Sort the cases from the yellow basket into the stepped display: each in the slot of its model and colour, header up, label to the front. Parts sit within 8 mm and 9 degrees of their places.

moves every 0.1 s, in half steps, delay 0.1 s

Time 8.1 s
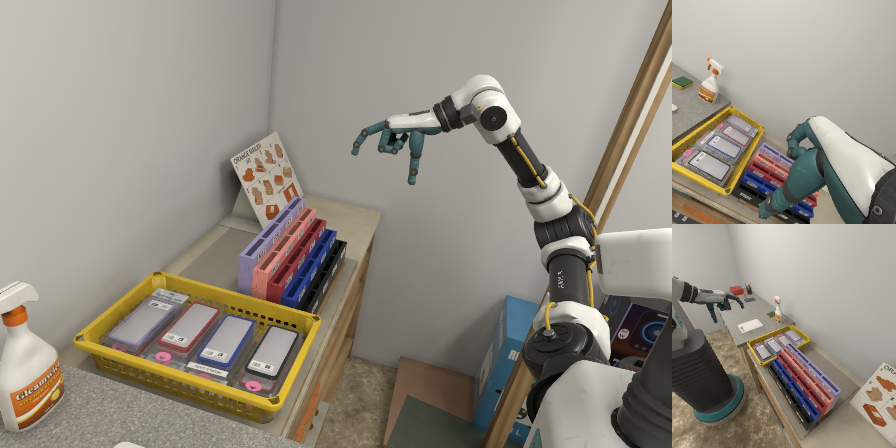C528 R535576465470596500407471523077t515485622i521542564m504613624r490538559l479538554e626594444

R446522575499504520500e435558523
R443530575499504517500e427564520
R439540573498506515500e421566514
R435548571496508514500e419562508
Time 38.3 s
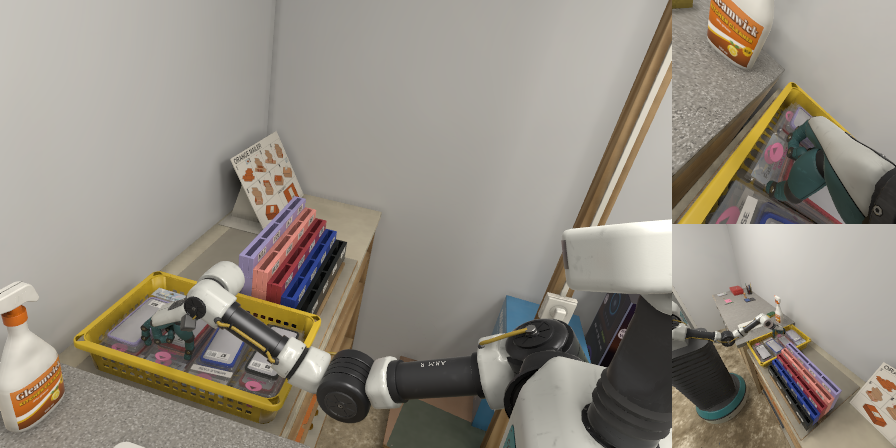C528 R436684433500600500402500520050t515509625i521542564m504607626r490538559l479538554e528655393

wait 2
Rm500500501
hold
R500498500m499499502
hold
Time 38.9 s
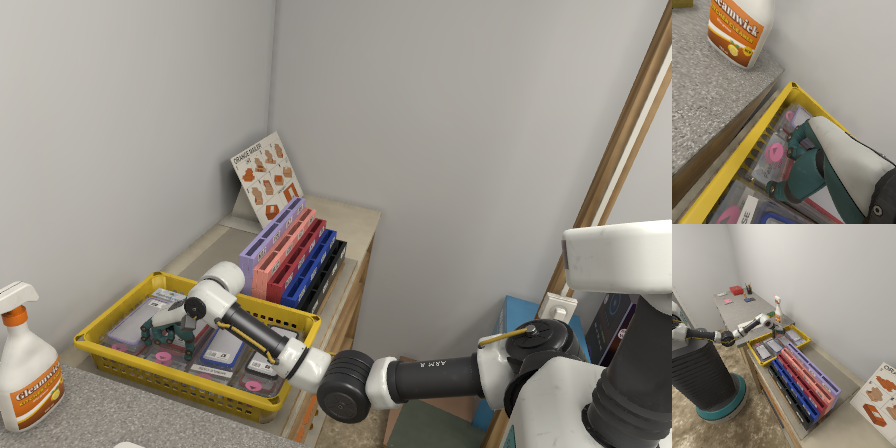C528 R436684433500600500402500520050t515509625i521542564m504607625r490538559l479538554e528655393

hold
hold
Rt500510499m500490501
Rt501515498m500489501
Rt501519498
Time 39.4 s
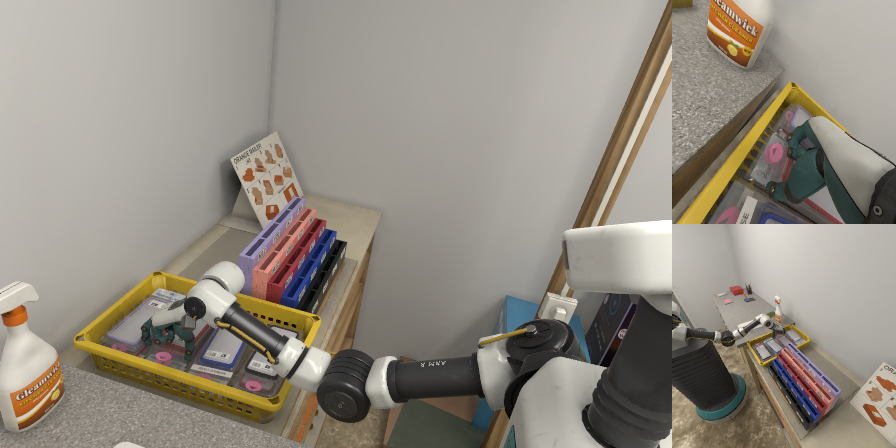C528 R436685433500600500402499520049t515510624i521542564m504606626r490538559l479538554e528655393

Rt501517498
Rt500514499
Rt499509500
Rt498504500
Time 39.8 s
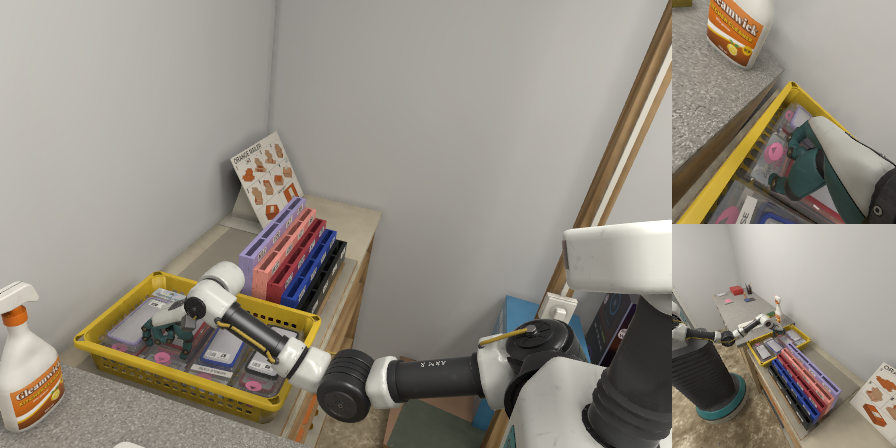C528 R436685433500600500402500520039t516519624i521542564m503605626r490538559l479538554e528655393

hold
hold
Rt501492499m501494500
Rt502488499
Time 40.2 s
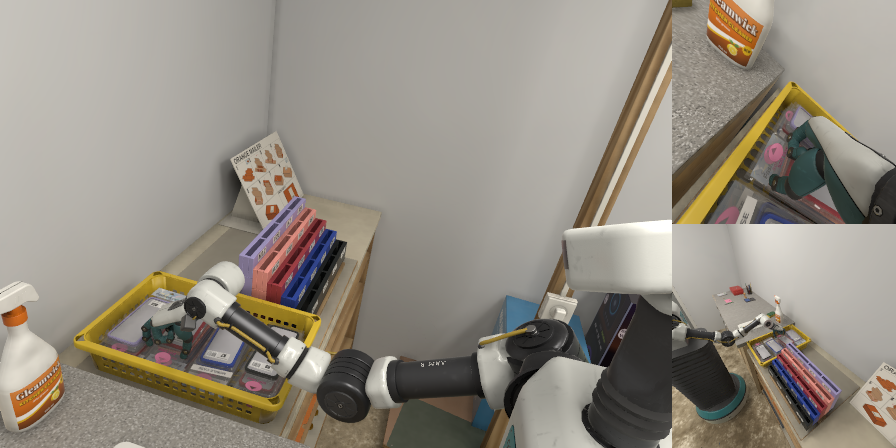C528 R436685433500600500402500520039t514519625i521542564m503604626r490538559l479538554e528655393

Rt503489499
Rt501495499m500497500
Rt499503500m500497500
Rt499506501m500497500
